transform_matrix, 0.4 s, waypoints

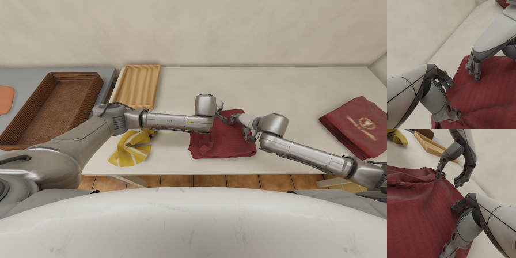R 479 -237 26, 2 1 -100, 86 50 2, 103, tips 9 -9 133, 25 109 136, 7 111 136, -12 112 132. L 537 -114 71, 1 0 -100, -87 50 -1, 59, tips 12 -13 134, 25 -88 135, 7 -88 135, -11 -89 131. Base. Head 0 60. Camera 121 -2 675, 49 0 -87, 0 -100 0
right matrix: -0.505 0.863 0.018 0.479 0.863 0.505 0.008 -0.237 -0.002 0.019 -1.000 0.026; gripper: 0.103; thumb: 0.009 -0.009 0.133; index: 0.025 0.109 0.136; middle: 0.007 0.111 0.136; ring: -0.012 0.112 0.132
left matrix: -0.498 -0.867 0.012 0.537 -0.867 0.498 -0.004 -0.114 -0.002 -0.013 -1.000 0.071; gripper: 0.059; thumb: 0.012 -0.013 0.134; index: 0.025 -0.088 0.135; middle: 0.007 -0.088 0.135; ring: -0.011 -0.089 0.131
base: 0.000 0.000 0.000
head: 0.001 1.052

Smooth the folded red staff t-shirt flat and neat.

right matrix: -0.504 0.863 0.018 0.479 0.864 0.504 0.008 -0.237 -0.002 0.019 -1.000 0.020; gripper: 0.102; index: 0.025 0.112 0.135; ring: -0.011 0.112 0.131
left middle: 0.006 -0.088 0.135
head: 0.000 1.052
